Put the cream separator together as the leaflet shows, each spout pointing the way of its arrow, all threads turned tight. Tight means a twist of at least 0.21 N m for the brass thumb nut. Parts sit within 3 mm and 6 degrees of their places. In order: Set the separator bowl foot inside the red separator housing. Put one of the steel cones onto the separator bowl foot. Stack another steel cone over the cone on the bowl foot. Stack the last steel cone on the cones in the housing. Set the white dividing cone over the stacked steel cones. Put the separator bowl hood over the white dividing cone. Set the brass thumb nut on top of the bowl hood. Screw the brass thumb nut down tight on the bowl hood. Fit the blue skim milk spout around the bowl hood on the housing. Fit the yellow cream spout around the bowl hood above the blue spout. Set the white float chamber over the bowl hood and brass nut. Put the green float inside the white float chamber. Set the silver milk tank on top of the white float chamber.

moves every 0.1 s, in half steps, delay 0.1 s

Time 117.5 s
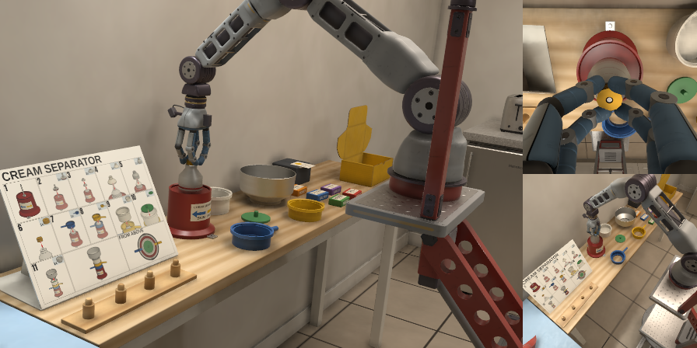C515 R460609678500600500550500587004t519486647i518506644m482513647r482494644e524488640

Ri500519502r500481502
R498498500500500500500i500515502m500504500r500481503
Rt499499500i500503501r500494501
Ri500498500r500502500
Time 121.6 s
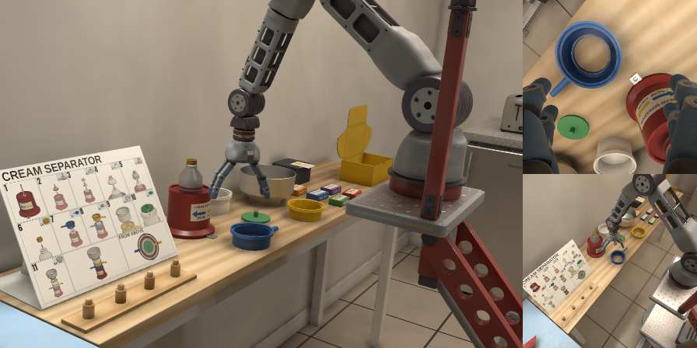C515 R496627664500600500406500467126t518426647i518574646m482574646r482426647e531480640

R525536492500456500500
R525538490500456500500
R523538490502456500500
R521536490502458500500
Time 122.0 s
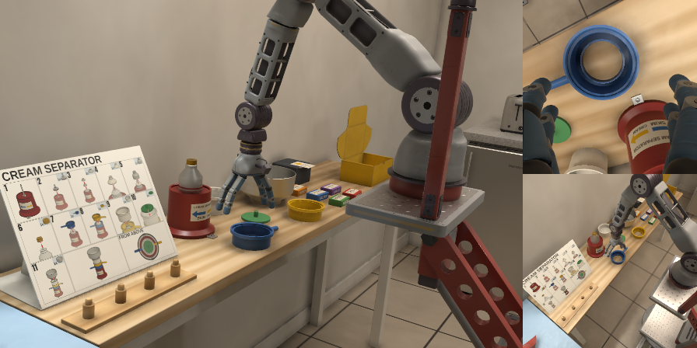C515 R501635662500600499422500437126t518426647i518574646m482574646r482426647e529484643

R521532492500462500500
R516524495500470500500
R510518495500478500500
R506508497500488500500
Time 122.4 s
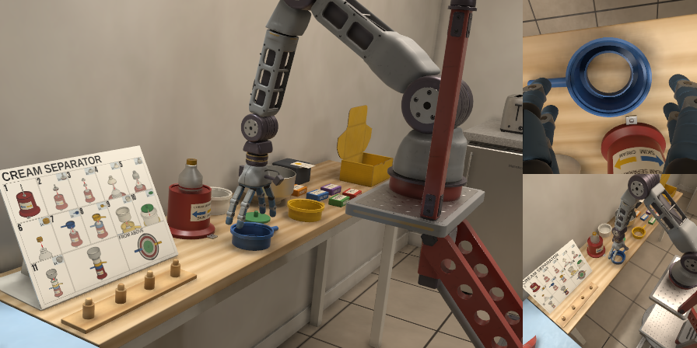C515 R505642660500600500442500418126t518426647i518574646m482574646r482426647e527488645

hold
R500500500
hold
R500504500
R500516500
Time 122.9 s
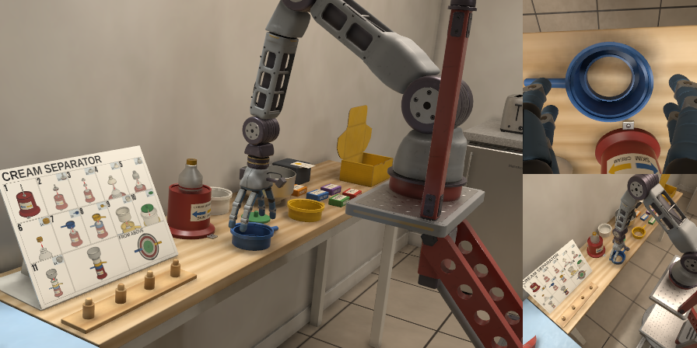C515 R506643660500600500447500415126t518426647i518574646m482574646r482426647e527489645

R500528500
R500534500
R500530500
R500518500
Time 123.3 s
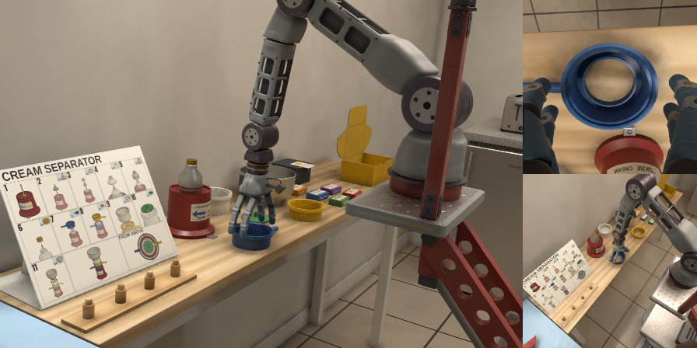C515 R506648660500600500447500415126t518426647i518574646m482574646r482426647e525493647

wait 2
Rt500502500i500498500m500498500r500502500
Rt500505500i500494500m500494500r500505500
Rt500508500i500491500m500491500r500508500
Rt500510500i500490500m500490500r500510500
